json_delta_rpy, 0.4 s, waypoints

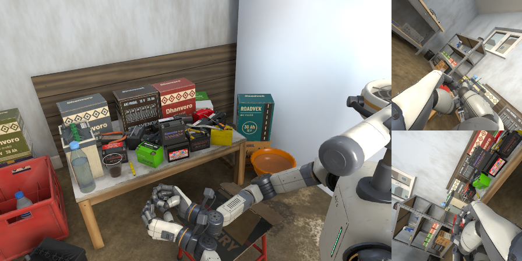R 629 -40 498, 92 36 17, 38 -92 -8, 0, tips 19 37 105, 20 53 108, 7 45 63, -10 43 56, -22 42 51. L 623 -34 460, 63 -77 2, -75 -62 -23, 10, tips 17 -35 124, 24 -60 125, 8 -58 125, -10 -43 56, -22 -42 51. Camera 300 516 1107, 25 -83 -51, -96 -27 -3

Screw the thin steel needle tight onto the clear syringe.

{"right": {"position": {"x": 0.0, "y": -0.5, "z": -0.2}, "rotation": {"roll": 0.0, "pitch": -0.1, "yaw": 0.0}, "grip": 0.06, "thumb": {"thumb_x": -1.6, "thumb_y": -3.6, "thumb_z": 0.6}, "index": {"index_x": -3.2, "index_y": 11.5, "index_z": -0.4}, "middle": {"middle_x": 0.0, "middle_y": -2.3, "middle_z": 7.8}, "ring": {"ring_x": 0.1, "ring_y": -1.5, "ring_z": 4.5}, "little": {"little_x": -0.1, "little_y": -1.2, "little_z": 4.2}}, "left": {"grip": 0.00, "thumb": {"thumb_x": 4.3, "thumb_y": -30.1, "thumb_z": -14.0}, "index": {"index_x": -2.1, "index_y": 11.5, "index_z": -4.2}, "middle": {"middle_x": -3.5, "middle_y": 18.6, "middle_z": -10.1}, "ring": {"ring_x": -0.1, "ring_y": -0.2, "ring_z": -0.3}, "little": {"little_x": 0.3, "little_y": -0.1, "little_z": 0.1}}}
